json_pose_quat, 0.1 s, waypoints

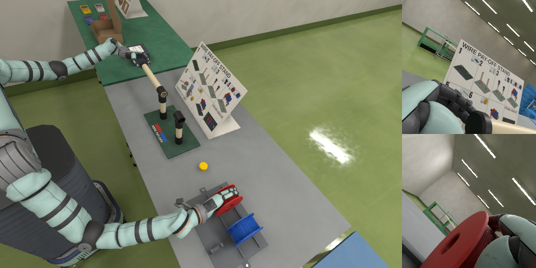R 526 -622 64, 67 -14 -73, 72 -15 68, 81, tips 12 -14 101, 18 99 98, 3 97 102. L 655 119 182, -19 -97 -18, -98 19 0, 30, tips 12 -18 104, 17 -61 105, 3 -60 105. Base. Camera 208 -742 833, 46 42 -78, 75 -66 9
{"right": {"position": [0.526, -0.622, 0.064], "rotation": [0.285, 0.724, 0.585, 0.230], "gripper": 0.081, "thumb": [0.012, -0.014, 0.101], "index": [0.018, 0.099, 0.098], "middle": [0.003, 0.097, 0.102]}, "left": {"position": [0.655, 0.119, 0.182], "rotation": [0.495, 0.490, -0.591, 0.408], "gripper": 0.030, "thumb": [0.012, -0.018, 0.104], "index": [0.017, -0.061, 0.105], "middle": [0.003, -0.060, 0.105]}, "base": [0.000, 0.000, 0.000]}

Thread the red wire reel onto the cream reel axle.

{"right": {"rotation": [0.281, 0.723, 0.586, 0.233], "thumb": [0.012, -0.005, 0.104], "index": [0.017, 0.090, 0.101], "middle": [0.003, 0.092, 0.103]}, "left": {"position": [0.655, 0.120, 0.182], "rotation": [0.496, 0.489, -0.591, 0.408], "gripper": 0.017, "thumb": [0.015, -0.043, 0.096], "index": [0.017, -0.044, 0.100], "middle": [0.004, -0.051, 0.102]}, "base": [0.000, 0.001, 0.000]}
